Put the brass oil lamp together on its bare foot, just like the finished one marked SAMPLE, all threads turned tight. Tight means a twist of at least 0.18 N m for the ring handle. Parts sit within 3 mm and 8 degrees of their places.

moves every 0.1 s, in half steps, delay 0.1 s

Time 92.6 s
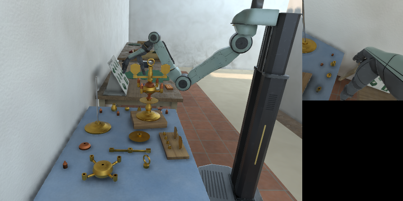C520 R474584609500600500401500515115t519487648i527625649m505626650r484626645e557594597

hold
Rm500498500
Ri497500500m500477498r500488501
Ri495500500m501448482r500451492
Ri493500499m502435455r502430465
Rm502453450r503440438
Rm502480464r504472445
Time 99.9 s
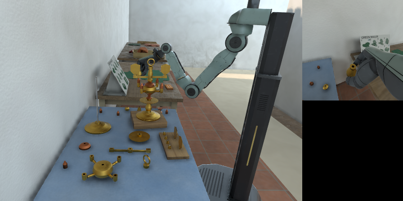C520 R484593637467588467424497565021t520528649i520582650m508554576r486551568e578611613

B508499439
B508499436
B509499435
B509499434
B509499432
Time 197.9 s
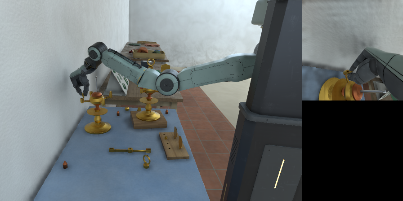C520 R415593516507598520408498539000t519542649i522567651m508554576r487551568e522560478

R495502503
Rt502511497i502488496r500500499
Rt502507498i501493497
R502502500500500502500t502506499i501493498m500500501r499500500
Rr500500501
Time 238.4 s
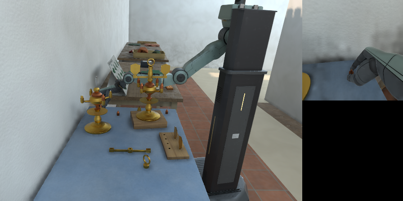C520 R423636584477587456409497542005t519537649i521570650m508552578r486550570e550584611

R500462500e500460500
R500460500e500460500
R502460500e500460500
R502468500e500458500
Re498472500
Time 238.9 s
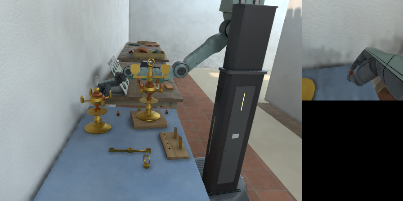C520 R423626584477587456409497542005t519538649i521571650m508553578r486550570e551573611

hold
hold
hold
hold
R499482486500496500500
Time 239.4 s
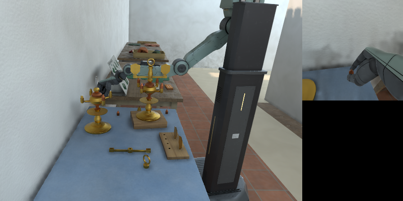C520 R423625584477587456409497542005t519538649i521571650m508553578r486550570e550572611

R496466470502494500500
R492448453502490500500i501493498
R494436438500486500500t501506499i501494498
R492424430500486500500t501507499i501493498
R492426430500486500500i501494498
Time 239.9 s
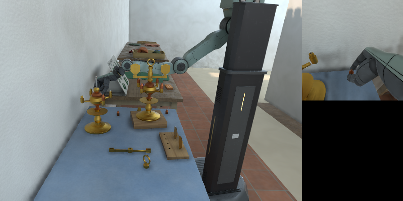C520 R421612572481587454406497534005t519538649i521570650m508553578r486550570e547567606

R490424431498484500500
R490426431498484500500
R491434436500486500500
R494448440500488500500
R494470450500490500500
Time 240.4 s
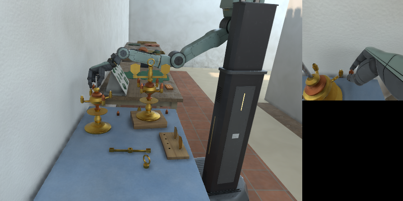C520 R419594554487587452402497520005t519538649i521571650m508553578r486550570e540554598

R494488462t502506498
R496496480498498500500m500500501
Rt501506498
R502498502
hold
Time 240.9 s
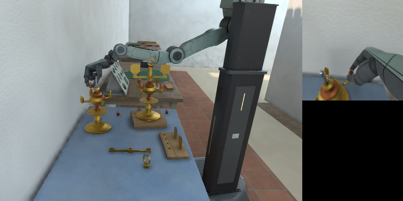C520 R418591547489586451401497517005t520538649i522571650m508553579r486550570e538550596

hold
R498510498502500498500
R496520499504500497500
R498524498
R500522500
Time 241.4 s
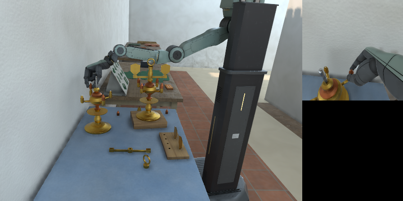C520 R418594547490587452401498517005t520538649i522571650m508553579r486550570e537548595

R500512500
hold
hold
R502500502
hold
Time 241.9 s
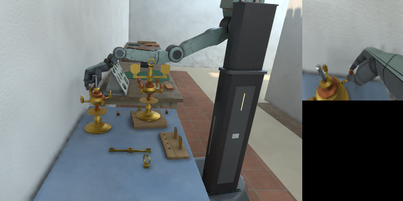C520 R418596546490587452401498517005t520538649i522571650m508553579r486550570e537549595

hold
R500500500t500505499i500496499
R500502500t500502500i500499500
Rt500499500i500501500
hold
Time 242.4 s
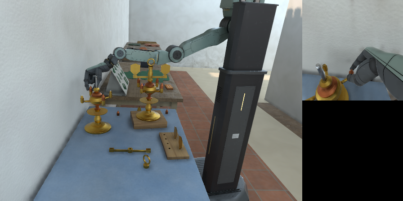C520 R418597547490587452401498517006t520537649i521572651m508553579r486550570e537549595

Rt500499500
Rt500499500i500501500
Rt500497500i499503500
R500498500t501493500i499509500m500500502r500499503
R500486500t500491500i498511500r500499506
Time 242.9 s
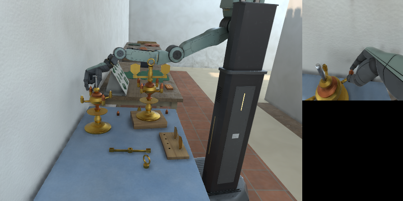C520 R418597547490587452401498517010t519534649i521574650m508553579r486550570e537549595

R501476504500498500500i499509500m500500503r500499507
R507490525504494499500t499497500m500500503r500499506
R514514548506488499500r500499504
R530542557508482500500m500500503
R544560554510478500500t500501500
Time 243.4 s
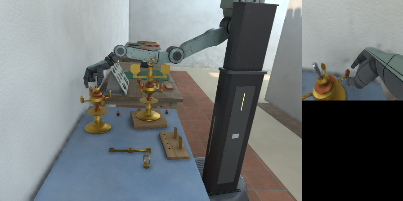C520 R420596554493589455401497510023t519527649i520585650m508553583r486548579e540555601

R553570551510476500500m500500503r500500501
R554570546510476500500m500500503
R556574546510476500500
R554572546510474500500m500500503
R555572548510474500500
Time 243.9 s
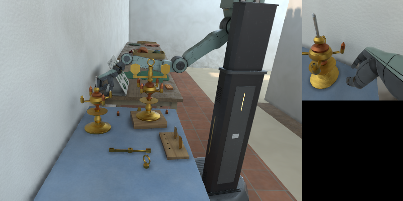C520 R435616568501593464401497487022t519528649i520585650m508553587r486548580e550571609

R554570546511476502500
R549564541509480502500
R542554536509482502500
R532544526506486501500
R520532518504490499500
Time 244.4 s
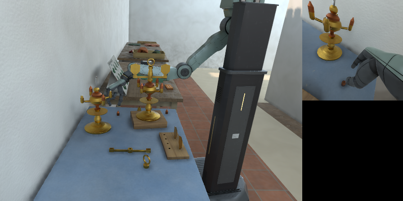C520 R449633579505596473406496467022t519528649i520585650m508552589r486548580e559580615

R510516508502494500500
R504504501
R502500500
hold
R500502498t500502500i500497500
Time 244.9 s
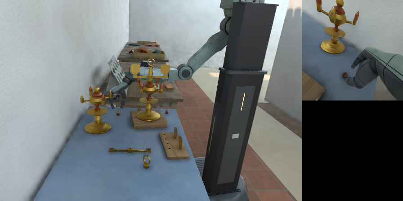C520 R451637581506597475407497464022t519528649i520585650m508552589r486548580e559581616

R503514493t500506500i500494500
R505526487i500494500
R507534484t500505500i501493500
R505532487t500505500i501493500
R505526493t500504500i501493500
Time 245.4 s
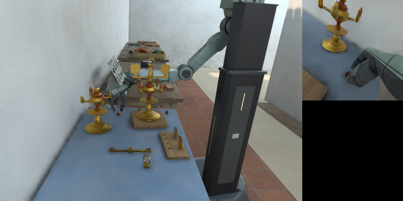C520 R452643578507597475407497464012t520534649i521577651m508552589r486548580e560581614

R501516496t500504500i501493500
R502508498t500505500i501493500
Rt500502499i500497499
Rt501506498i501494497m500500499r500500499
Rt501511497i502489496m500499496r500500496
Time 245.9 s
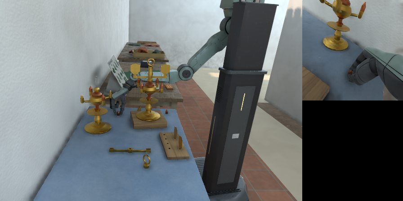C520 R452646578506597475407497464006t519537649i521571651m508553589r486548580e560581614

Rt501514496i502487496
Rm500500496r500500496
Ri502487496m500500496r500500497
Rt502511497i502489496m500500496r500500497
R500498500t501505499i501494498m500500496r500501497
